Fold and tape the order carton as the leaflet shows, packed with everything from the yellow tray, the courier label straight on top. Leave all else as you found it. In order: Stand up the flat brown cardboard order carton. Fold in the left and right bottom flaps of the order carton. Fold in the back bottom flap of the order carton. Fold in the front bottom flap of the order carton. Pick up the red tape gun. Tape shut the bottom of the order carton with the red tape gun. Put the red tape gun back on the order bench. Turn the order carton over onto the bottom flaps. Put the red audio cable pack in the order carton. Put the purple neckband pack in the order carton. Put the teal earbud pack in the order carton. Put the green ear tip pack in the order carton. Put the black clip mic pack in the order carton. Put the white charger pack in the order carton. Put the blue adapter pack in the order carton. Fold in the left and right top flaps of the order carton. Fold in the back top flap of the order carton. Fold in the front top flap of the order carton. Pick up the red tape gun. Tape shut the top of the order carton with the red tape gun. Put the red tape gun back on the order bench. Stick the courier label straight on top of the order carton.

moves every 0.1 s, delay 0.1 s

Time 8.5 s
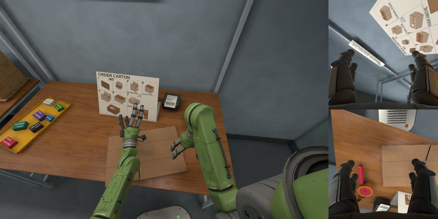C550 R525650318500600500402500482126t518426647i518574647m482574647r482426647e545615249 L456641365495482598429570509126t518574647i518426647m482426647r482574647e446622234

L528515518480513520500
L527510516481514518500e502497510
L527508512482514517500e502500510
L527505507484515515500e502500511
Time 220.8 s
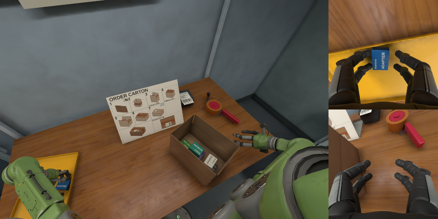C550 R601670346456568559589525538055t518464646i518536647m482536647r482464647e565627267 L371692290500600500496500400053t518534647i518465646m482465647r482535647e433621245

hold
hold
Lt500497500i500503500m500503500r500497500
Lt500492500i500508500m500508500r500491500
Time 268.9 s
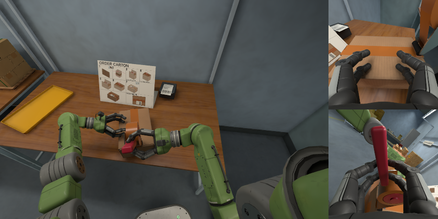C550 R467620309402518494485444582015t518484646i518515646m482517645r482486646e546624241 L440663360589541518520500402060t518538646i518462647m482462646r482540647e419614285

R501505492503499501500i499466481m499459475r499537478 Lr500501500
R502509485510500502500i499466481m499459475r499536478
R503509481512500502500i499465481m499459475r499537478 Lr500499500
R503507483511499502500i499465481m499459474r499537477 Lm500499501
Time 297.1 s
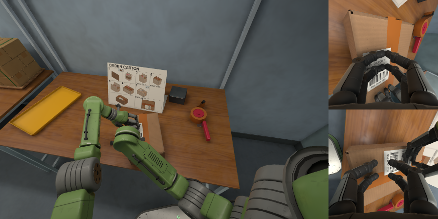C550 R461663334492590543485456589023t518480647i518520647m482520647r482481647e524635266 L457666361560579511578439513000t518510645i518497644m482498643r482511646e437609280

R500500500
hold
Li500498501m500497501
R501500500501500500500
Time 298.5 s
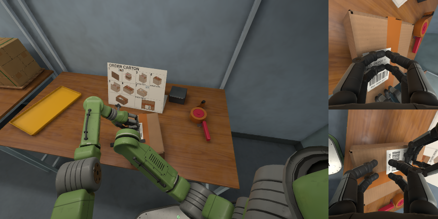C550 R462663333492590544486456588023t518480647i518519647m482520647r482481647e525635266 L457666361560579511578439513000t518510645i518497644m482499643r482511646e437609280

hold
hold
Lt500498499
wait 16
Lr500496499
hold
hold
Li500499501
hold
hold
Li500499500
hold
hold
hold
hold
hold
hold
hold
hold
R503494481502500500500 L502495494
R506487463505500501500 L503486490
R507479460507500501500 L504482482
R506473466507501501500 L506485474t500488495i500514492m500514492r500484492
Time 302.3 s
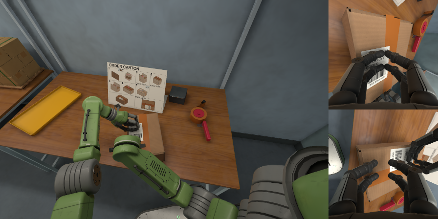C550 R463660325492588547486453587023t518480647i518519647m482520647r482481647e529636260 L458664359560579511578439513000t518510645i518496645m482495644r482510645e437608276

R505473473507501501500 L506493470t500506501i500494502m500493502r500506501
R504478480507500501500 L505501472t500504502i500495503m500494503r500504502
R502488489 L503509482t500504501r500504502
L502514493i500499501
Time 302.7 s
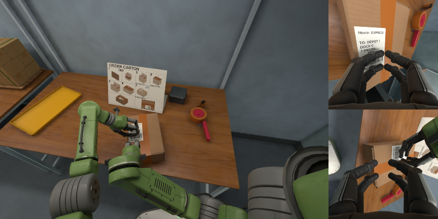C550 R465649315491582556487443581023t518480647i518519647m482520647r482481647e534635257 L459660348560579511578439513003t518512646i518493646m482492646r482511646e439609266

R500499500 L501513499t500499500i500501500m500501500r500499500
L500510500i500502500m500503500r500498500
Li500502500r500497500
L501503498t500498500m500501500r500497500
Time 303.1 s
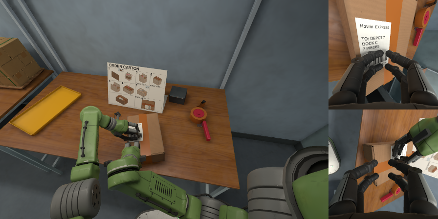C550 R465648314491582557487443581023t518480647i518519647m482520647r482481647e534635256 L460665346560579511578439513002t518512646i518494647m482494646r482511647e440611265

Re500499500 Lt500498500i500500501m500500501r500496500e500505500
Lt500497501r500496500
Lt500497500i500499500r500495499
R500500500 Lt500496500i500499500r500496499
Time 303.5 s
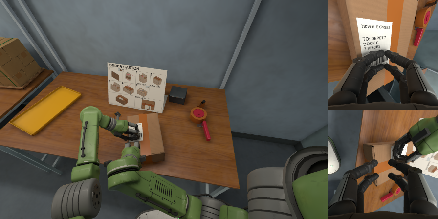C550 R465648314491582557487443581023t518480647i518519647m482520647r482481647e534635256 L460666347560579511578439513000t518510647i518496647m482495646r482509647e440612265

R502498501t500498500i500502500m500502500r500498500 L501500498t500495498i500506497m500505498r500492497
R509488506t500492500i500508500m500508500r500492500 L500489498t500497498i500506498m500504498r500493497
R517476511t500487500i500513500m500513500r500487500e499499503 L496475500t500497498
R522471513t500484500i500517500m500516500r500483500e499496504 L483466502i500505498e493488506
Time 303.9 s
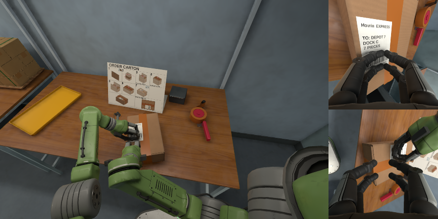C550 R466646315491582557487443581028t518477647i518522647m482522647r482478647e534634256 L460664346560579510578439513000t518508646i518496646m482495646r482508647e440611264

R521472513t500483500i500518500m500518500r500482500e499494504 L469464503t500497499i500504498m500504498r500495498e488487511
R513483508t500485500i500516500m500516500r500483500e498496503 L463464504t500507501i500493501m500493501r500506500e484483514
R504495503m500511499 L462464504t500525502i500471502m500472502r500527501e483480515
L462464504t500536500i500458500m500459500r500538500e482481516
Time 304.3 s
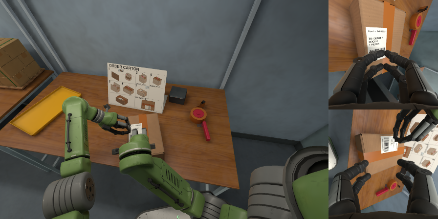C550 R474636320490582557487443581069t518457647i518542647m482542647r482457647e533633258 L448650348560579511578439513000t518510647i518495647m482494646r482508647e435606268

Re500500500 L465466503t500530499i500464499m500465499r500534499e482481515
R501499498m500501500 L478479501r500519498
Li500492499r500508499
Lm500498500r500502500
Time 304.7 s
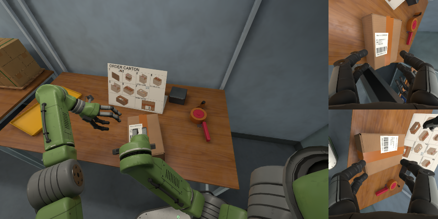C550 R474637320491582557487443581078t518453647i518547647m482548646r482452647e534634258 L434638349560579511578439513077t518547647i518454647m482454647r482546647e429599273

hold
hold
hold
hold
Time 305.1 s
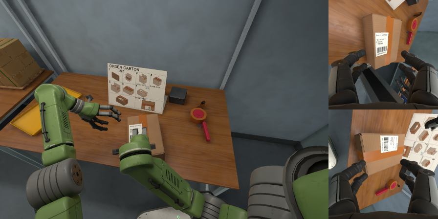C550 R474637320491582557487443581078t518452647i518547647m482548647r482452647e533634258 L434638349560579511578439513080t518548647i518452647m482452647r482548647e429599273

hold
hold
hold
hold
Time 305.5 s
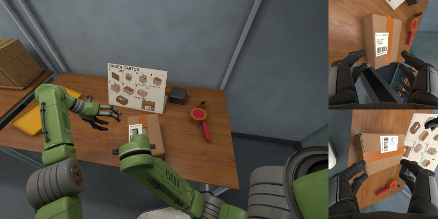C550 R474637320491582557487443581078t518452647i518547647m482548647r482452647e533634258 L434638349560579510578439513080t518548647i518452647m482452647r482548647e429599273

hold
hold
hold
hold
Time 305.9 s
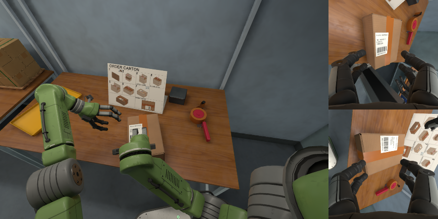C550 R474637320491582557487443581078t518452647i518547647m482548647r482452647e533634258 L434638349560579510578439513080t518548647i518452647m482452647r482548647e429599273

done
